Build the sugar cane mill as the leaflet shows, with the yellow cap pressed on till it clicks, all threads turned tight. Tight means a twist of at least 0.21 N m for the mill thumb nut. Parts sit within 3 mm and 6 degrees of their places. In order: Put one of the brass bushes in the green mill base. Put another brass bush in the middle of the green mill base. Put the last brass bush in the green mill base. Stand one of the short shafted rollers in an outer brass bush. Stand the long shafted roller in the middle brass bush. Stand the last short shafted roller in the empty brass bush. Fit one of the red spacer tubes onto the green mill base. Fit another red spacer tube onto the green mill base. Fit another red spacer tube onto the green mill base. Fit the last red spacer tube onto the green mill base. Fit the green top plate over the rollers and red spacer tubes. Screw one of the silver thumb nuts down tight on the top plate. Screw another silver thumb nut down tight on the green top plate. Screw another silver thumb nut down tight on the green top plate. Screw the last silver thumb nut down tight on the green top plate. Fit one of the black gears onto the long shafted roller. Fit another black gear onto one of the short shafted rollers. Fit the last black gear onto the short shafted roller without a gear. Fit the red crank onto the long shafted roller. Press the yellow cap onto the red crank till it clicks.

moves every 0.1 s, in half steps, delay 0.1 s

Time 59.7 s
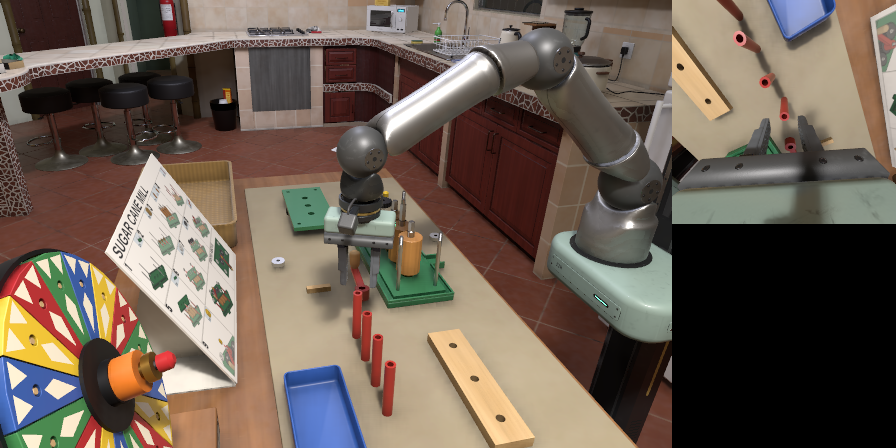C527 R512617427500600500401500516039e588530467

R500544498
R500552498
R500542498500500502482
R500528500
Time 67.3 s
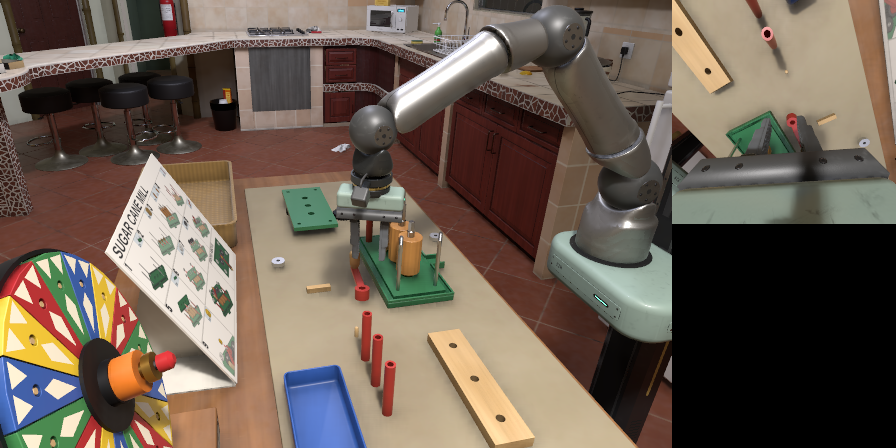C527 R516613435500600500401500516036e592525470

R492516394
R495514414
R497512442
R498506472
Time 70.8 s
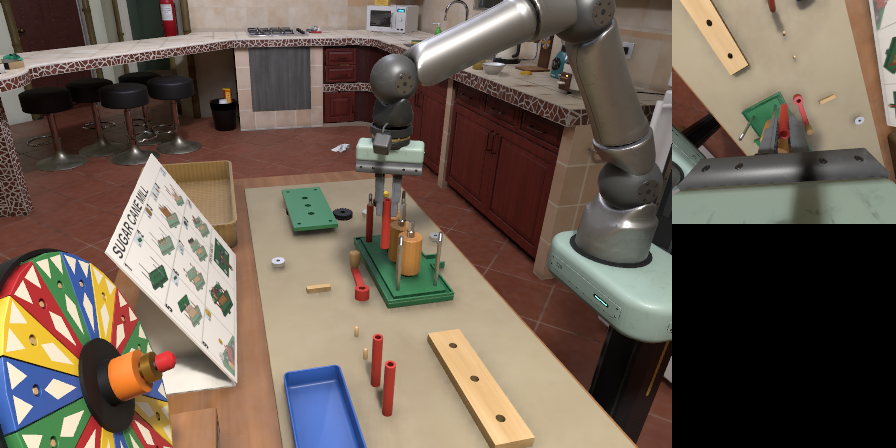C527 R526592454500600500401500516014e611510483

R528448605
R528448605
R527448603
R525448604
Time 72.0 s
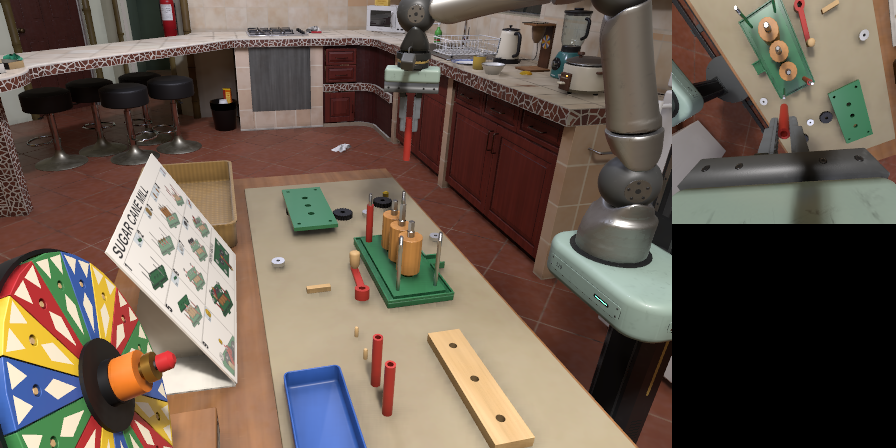C527 R541579511500600500401500516014e627503495

R500560500
R500530500
R500508498
hold
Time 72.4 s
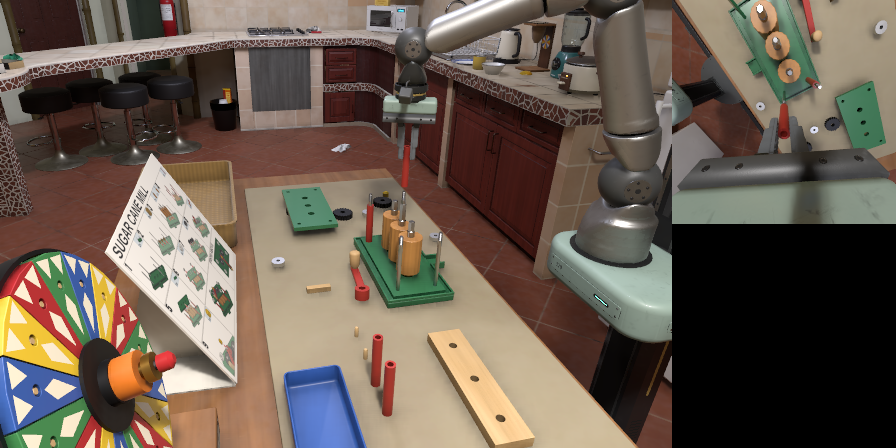C527 R540590512500600500401500517014e625504496

hold
hold
R500506500
R500514500
R500518500
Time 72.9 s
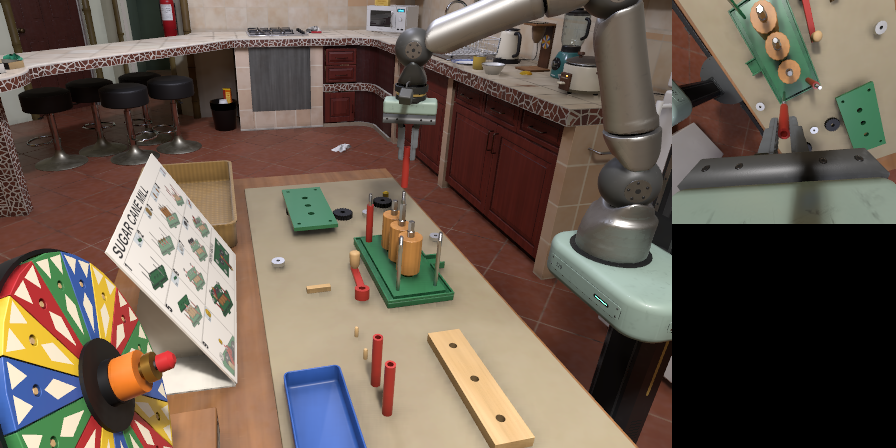C527 R541591511500600500401500516014e625504496

R500516500
R500510500
hold
hold
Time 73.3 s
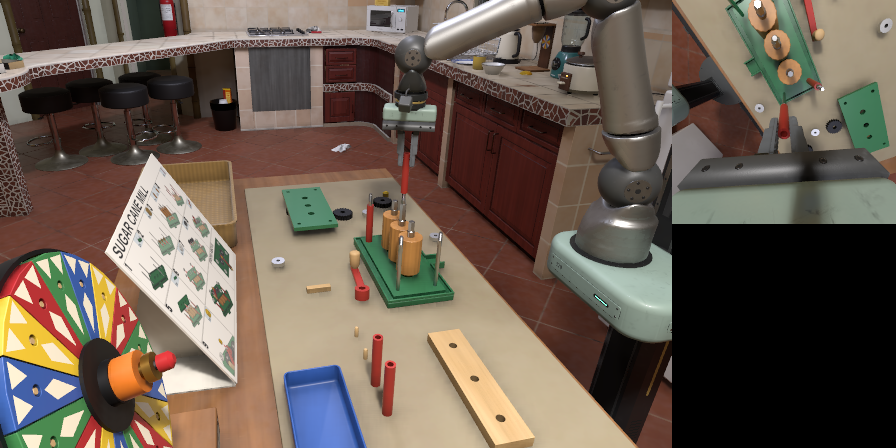C527 R541594511500600500401500517014e624504496

hold
R500526500
R500554500
R498572500
R500578500
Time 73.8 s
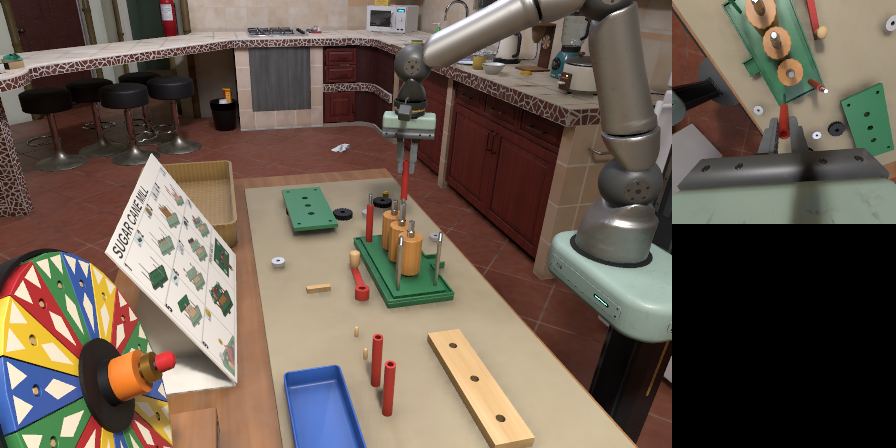C527 R541602511500600500401500517014e620505497

R500580500
R500574500
R500560500
R500544500500500500516
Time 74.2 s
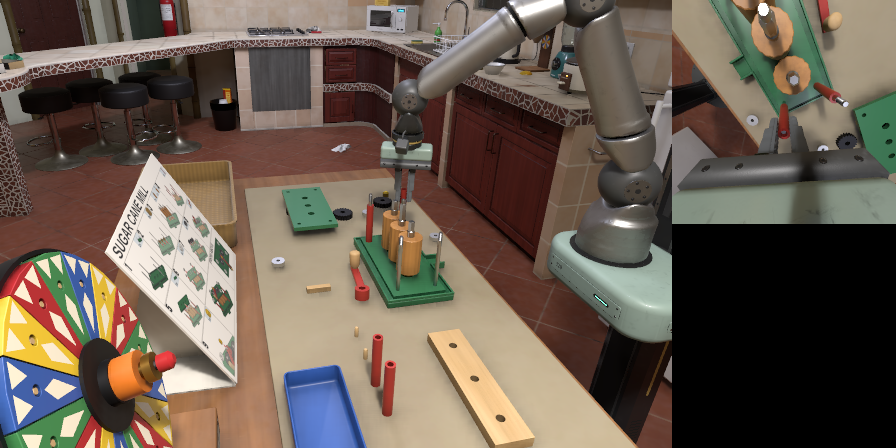C527 R541619511500600500401500517014e613509498

R502524500
hold
R500500500
hold
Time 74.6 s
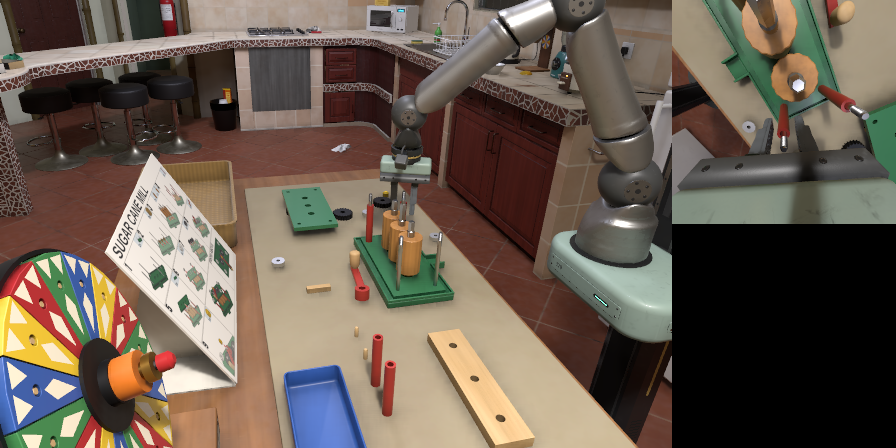C527 R541623511500600500401500517030e611510499

hold
hold
R500472500
R500440500
R499410496
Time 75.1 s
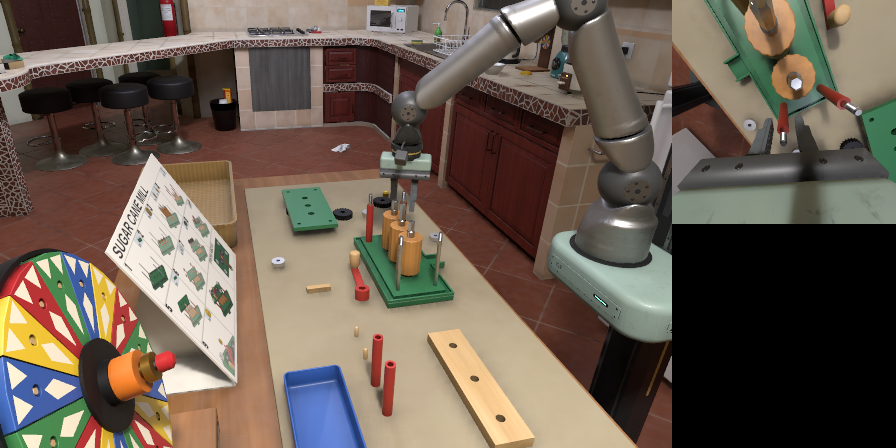C527 R541617511500600500401500517030e615508498

R497398490
R494410467
R488434439
R482468410
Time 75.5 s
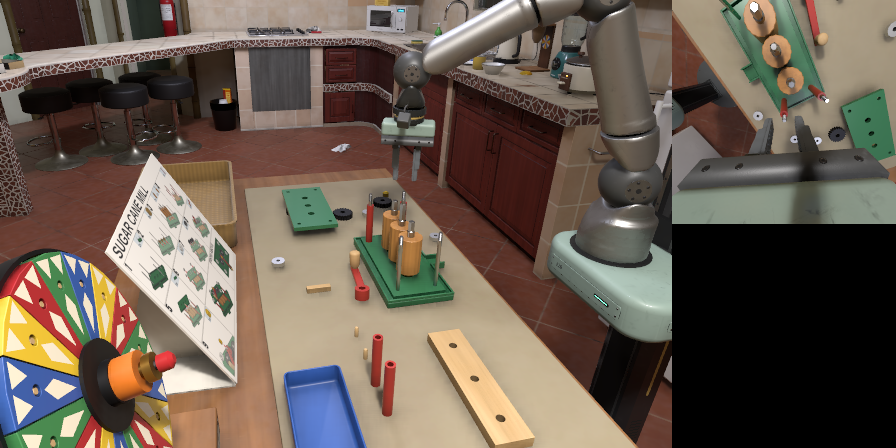C527 R539598504500600500401500517030e622505495

R478492388500500500503
R476506378
R476512378
R477514380
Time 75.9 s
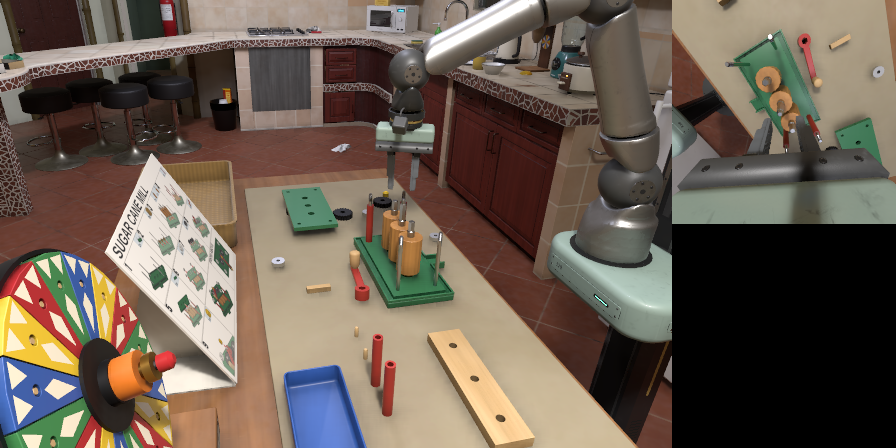C527 R534598478500600501401500517033e618506489

R477514380
R477514380
R476514378498500500503
R476512378
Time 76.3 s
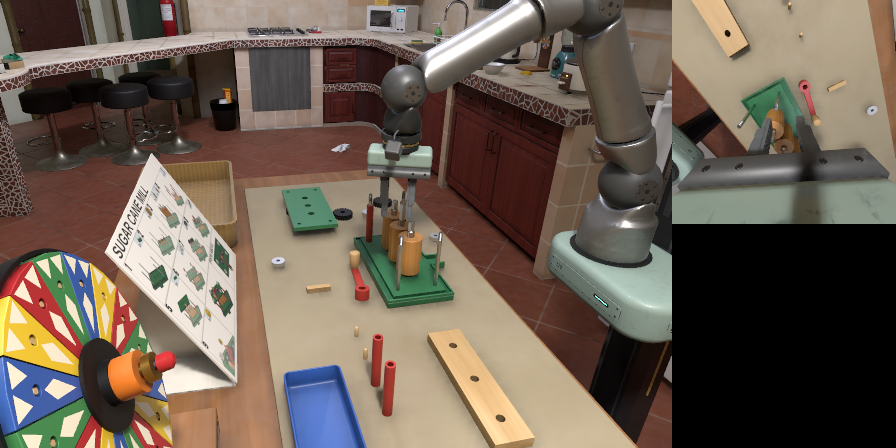C527 R529601452500600500401500517036e609511480

R475512380
R475514380
R477514380
R476514378
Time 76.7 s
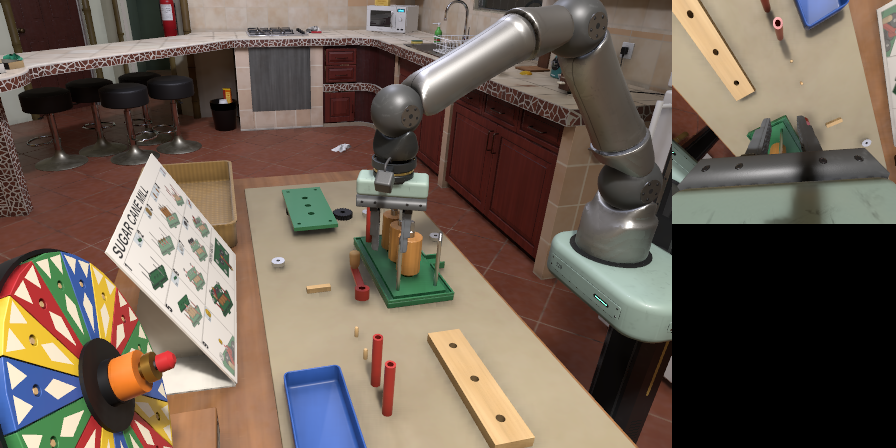C527 R523603425501600500401501517036e599520468

R477518382
R480532392
R482546408
R488554439
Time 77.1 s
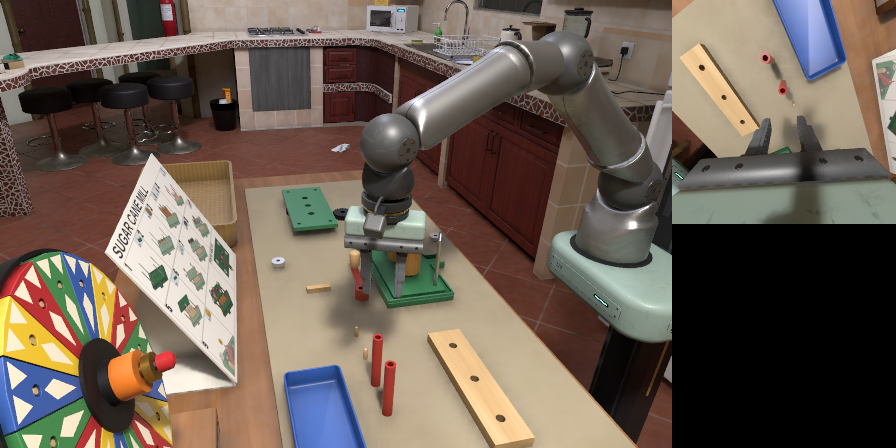C527 R519610401501600500401501517036e590534454

R494552470
R497530492
hold
hold
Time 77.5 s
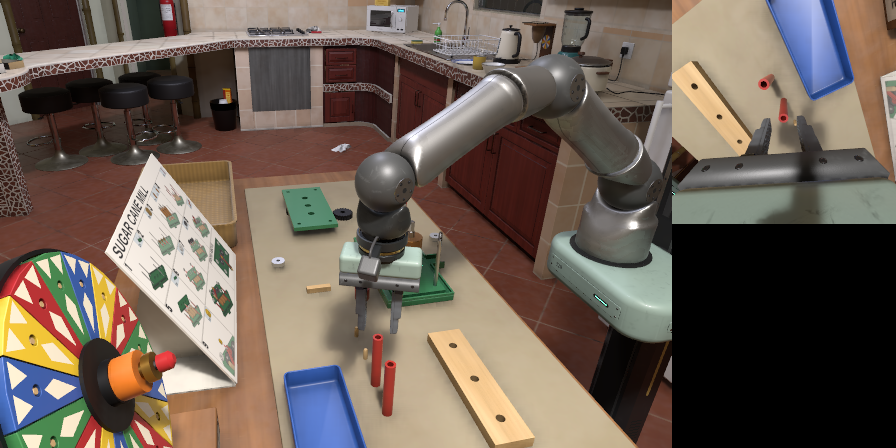C527 R518617397500600500401500517036e588539451

hold
hold
R502522500
R502544500
R502550500
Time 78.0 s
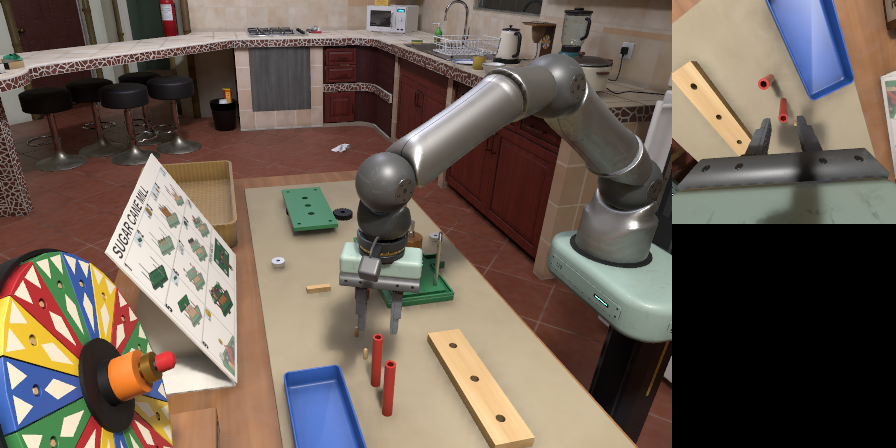C527 R518620397500600500401500517036e587540451

R502544500500500500485
R502528500
R500512500
hold
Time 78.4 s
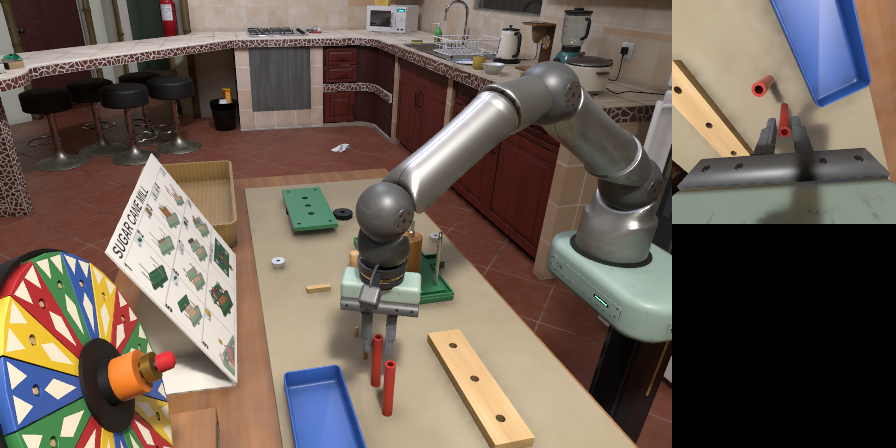C527 R519628397500600500401500517021e586541450

hold
R500500498500500500479
hold
R500500500
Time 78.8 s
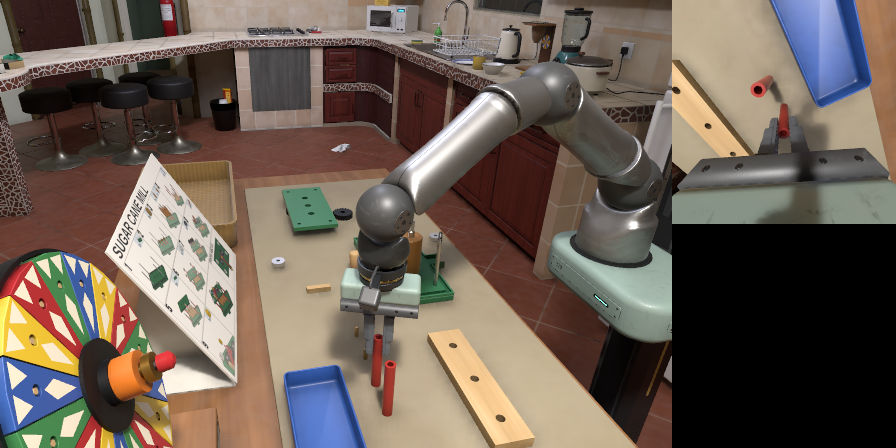C527 R518628397500600500401500517014e586542450

hold
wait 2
R500476500
R501452504
R505444522
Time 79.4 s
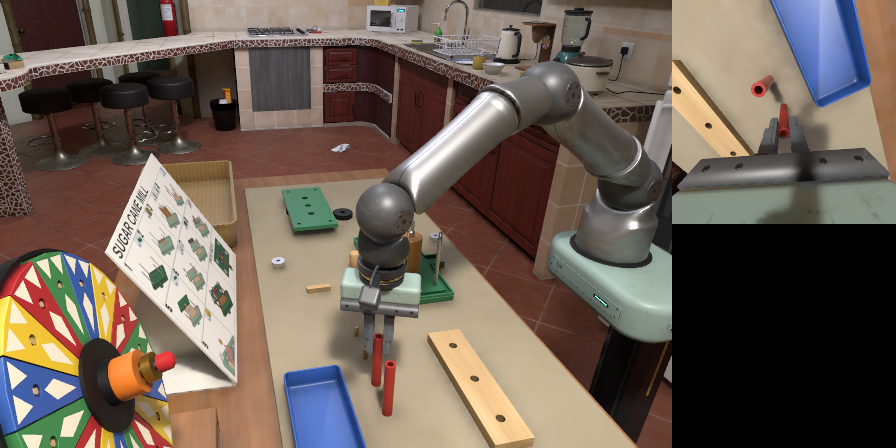C527 R518625397500600500401500517014e587540451

R510450545
R517446570
R522442590
R525440598
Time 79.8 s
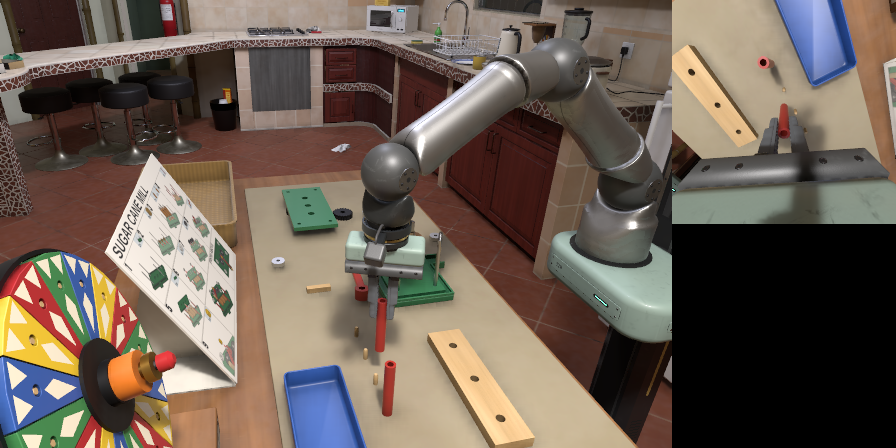C527 R521613409500600500401500517014e593527461

R525440598
R525440598
R525440600
R525442600
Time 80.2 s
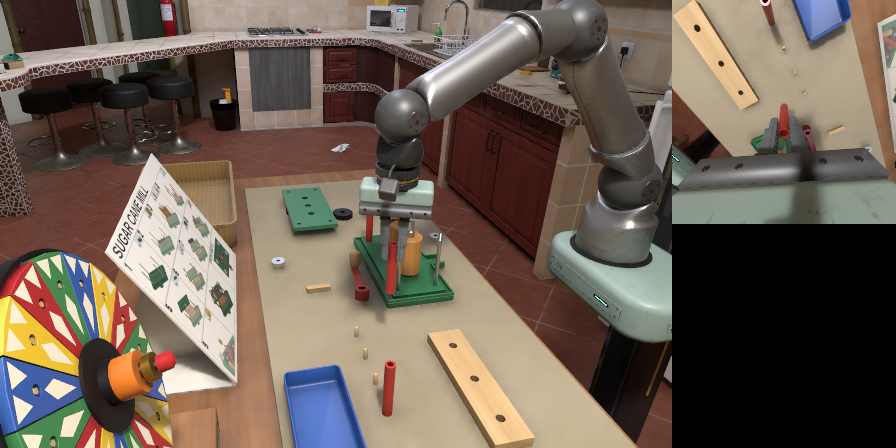C527 R527600431500600499401500517014e605515474

R525442598
R521450588
R517462572
R510490547
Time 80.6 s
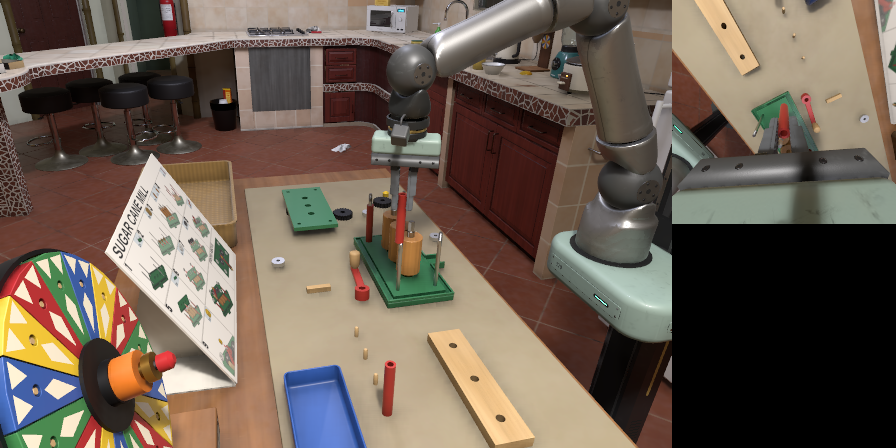C527 R532589451500600499401500517014e615508482

R505512524
R501514508
hold
hold
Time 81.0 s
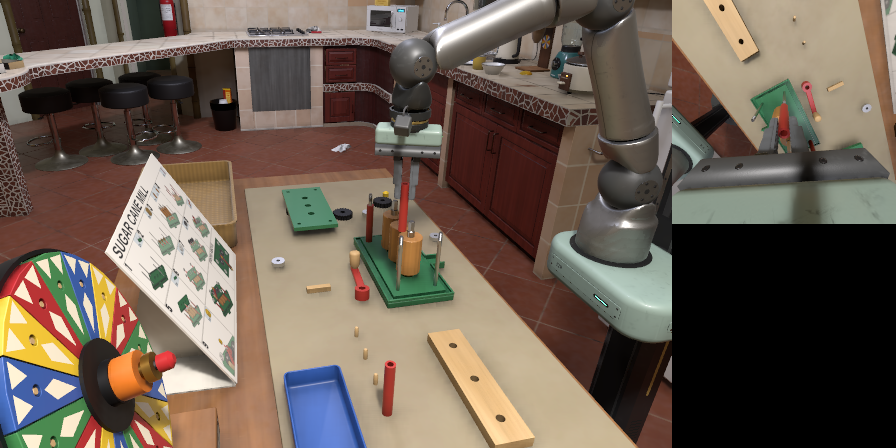C527 R533590456500600500401500517014e616507483

hold
R500508500
R500516500
R500518500
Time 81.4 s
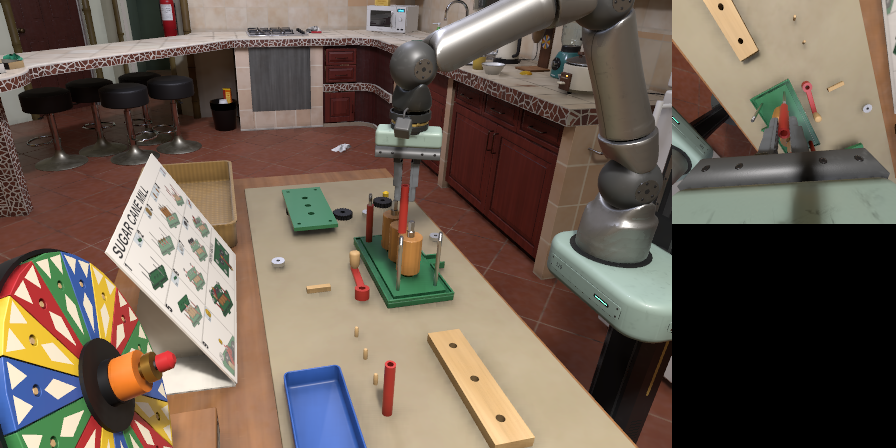C527 R533591456500600500401500517014e615508483

R500516500
hold
R500502500
hold
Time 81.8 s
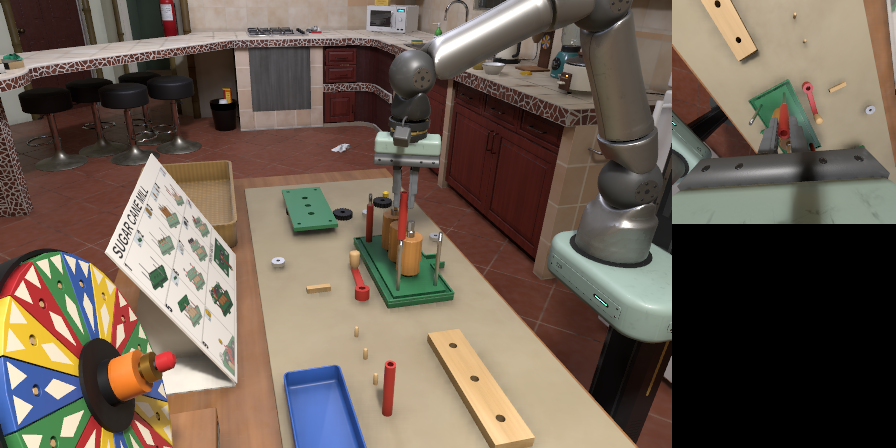C527 R533594456500600500401500517014e615508483

hold
R500526500
R500554500
R500572498
R500584500
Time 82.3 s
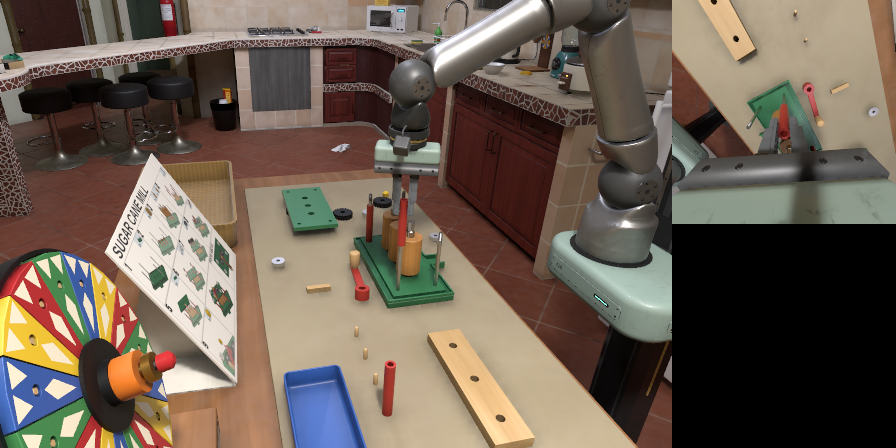C527 R533601456500600500401500517014e612509482

R500580500
R500574500e474516487
R500560500
R500544500500500500516
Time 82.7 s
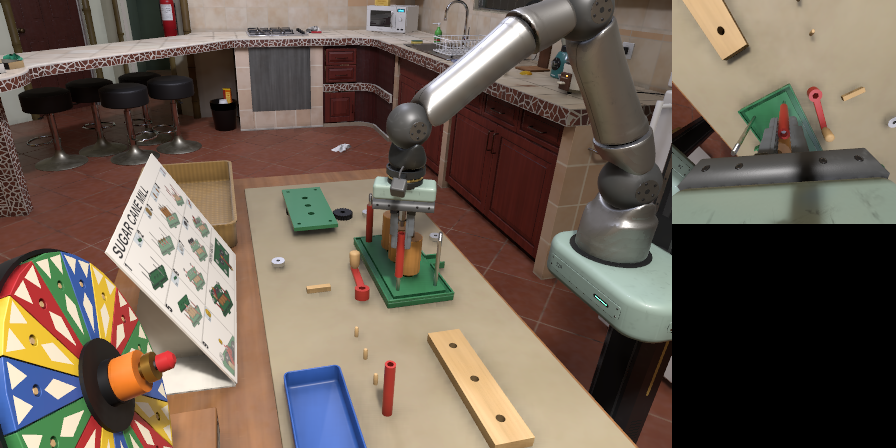C527 R533619456500600500401500517014e605513480

R500524502
hold
hold
hold
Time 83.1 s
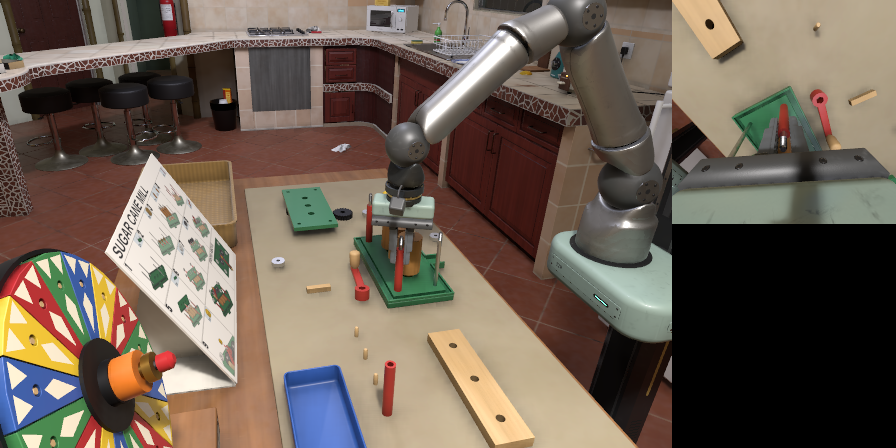C527 R533623456500600500401500517014e604514480

hold
hold
hold
hold
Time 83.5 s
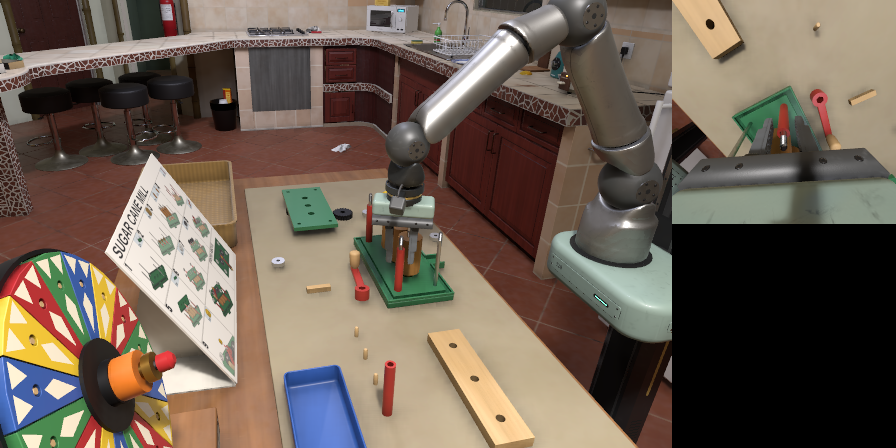C527 R533623456500600500401500517030e604514480

hold
R500472500
R500444498
R498432488
R494438472
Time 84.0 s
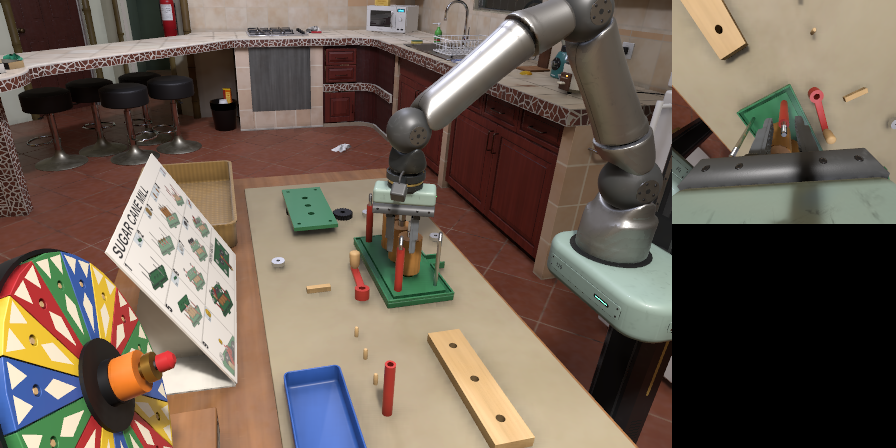C527 R533613455500600500401500517030e608512481

R490460439
R486484407500500500503
R483504387
R481514381500500500503
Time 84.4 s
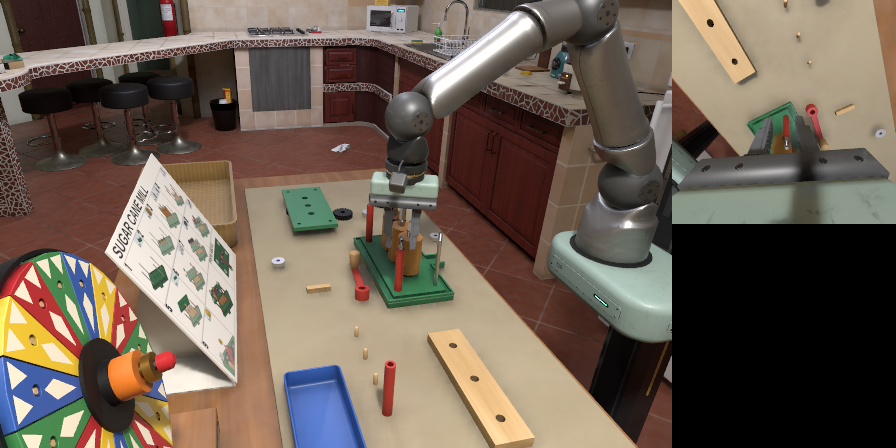C527 R530608437500600500401500517033e605515474

R481520380
R480522380
R482520379
R482520379
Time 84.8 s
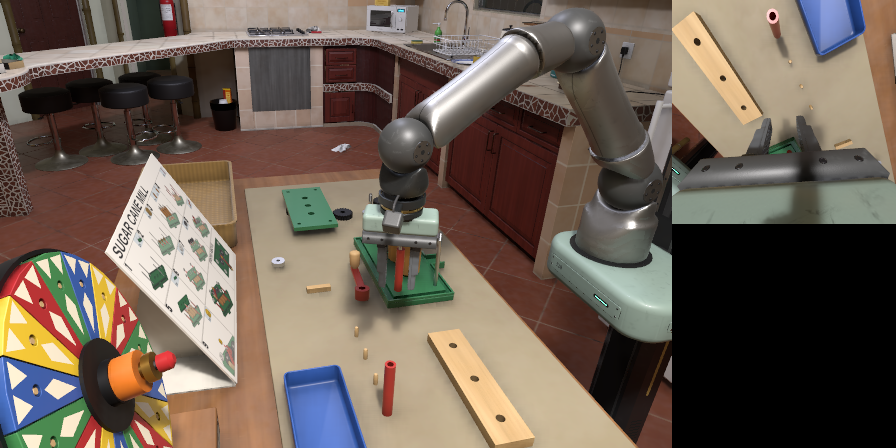C527 R526612410501600500401501517035e595526460

R481520381500498502500
R482520389500498502503
R487516411
R490512439
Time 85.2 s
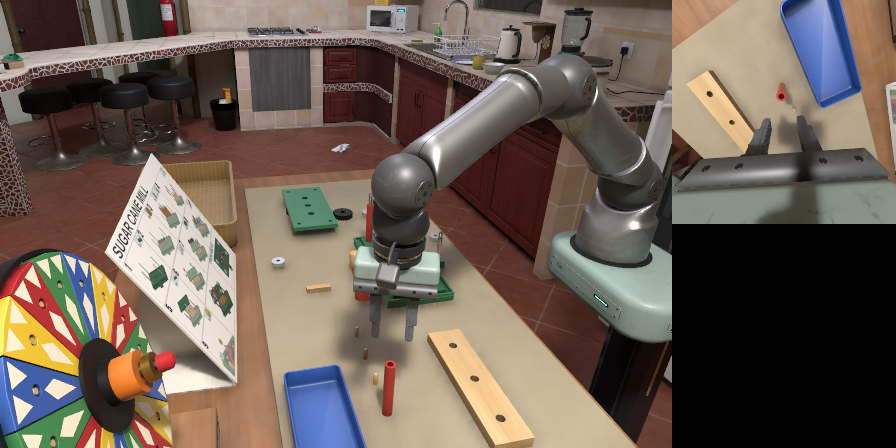C527 R522617386500600501401500516038e589542445

R496504470
R499502492
hold
hold
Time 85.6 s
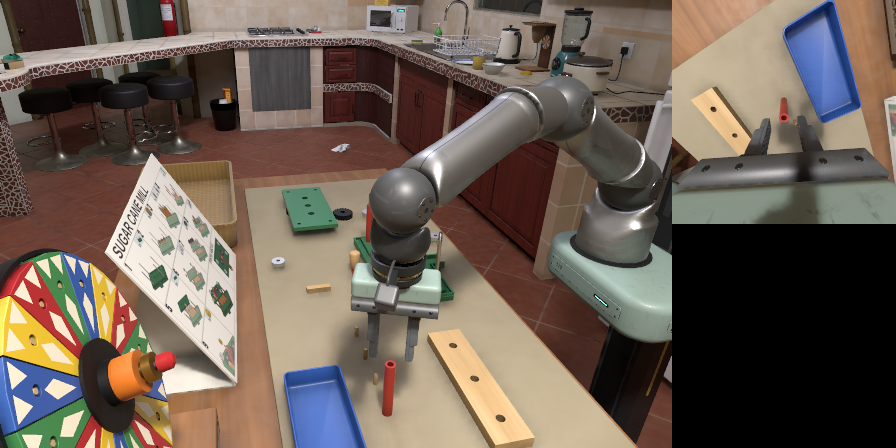C527 R522617383500600500401500516038e588545442

hold
R500522498
R500544498
R500550500
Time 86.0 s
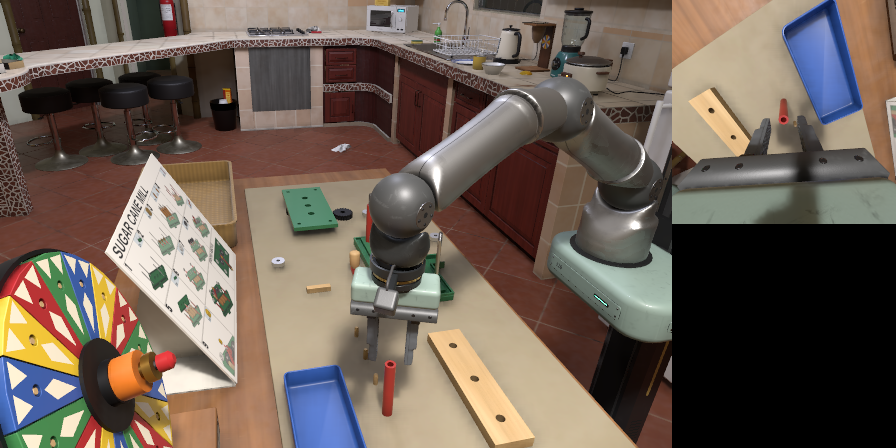C527 R521622382500600500401500516038e588547442

R500542502500500500484
R500528500
R500514500
hold
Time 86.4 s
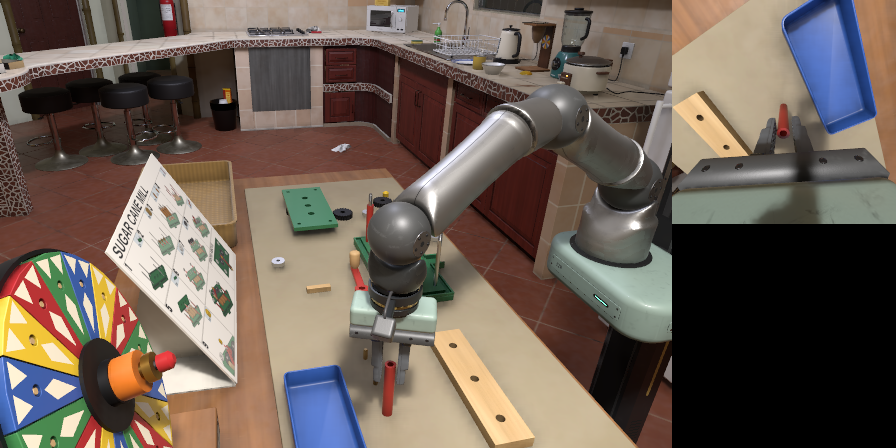C527 R522628383500600500401500516022e587548441

hold
R500498500500500500478
hold
hold
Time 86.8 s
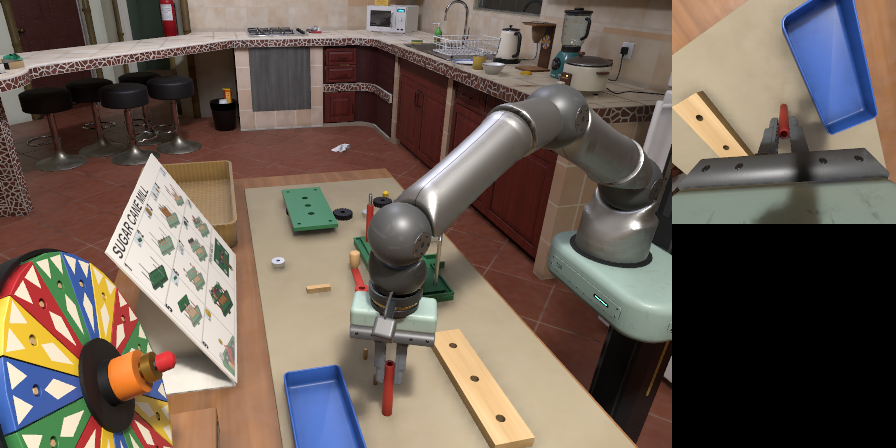C527 R522628383500600500401500516014e587548441

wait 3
R500476500
R502454504
R512450529
R524460557
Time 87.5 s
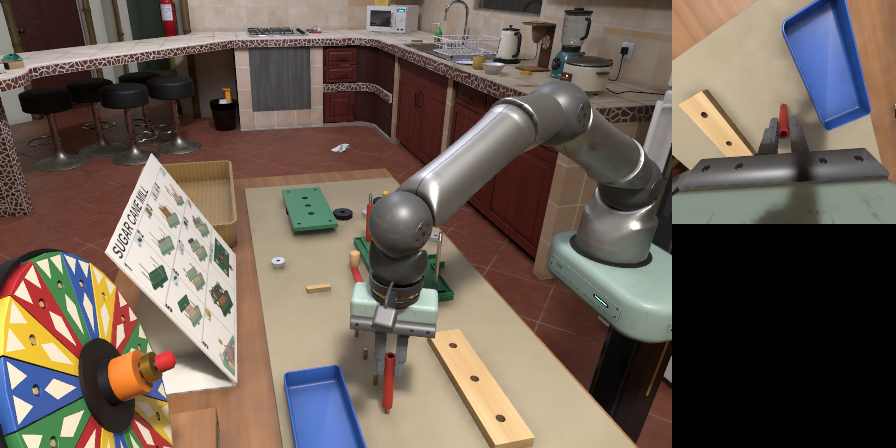C527 R522622384500600500401500516014e589543444

R533456584
R539452600
R542448608
R542448608
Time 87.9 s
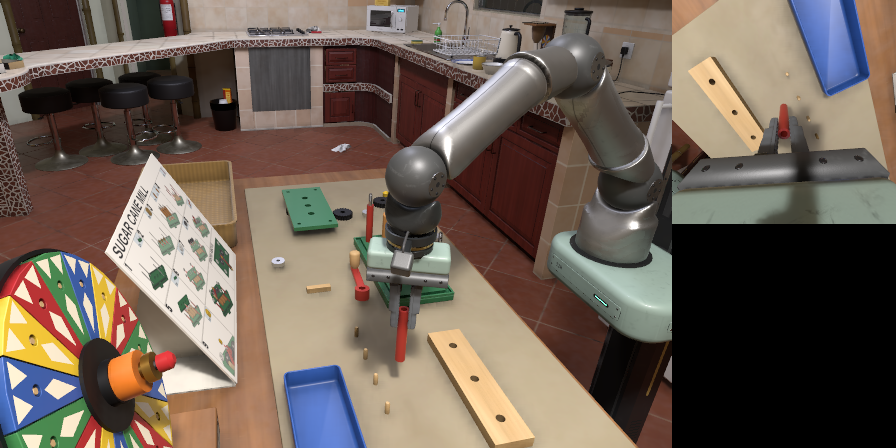C527 R531611406499600500401499516014e599524459

R542450606
R542450608
R542450608
R542448608
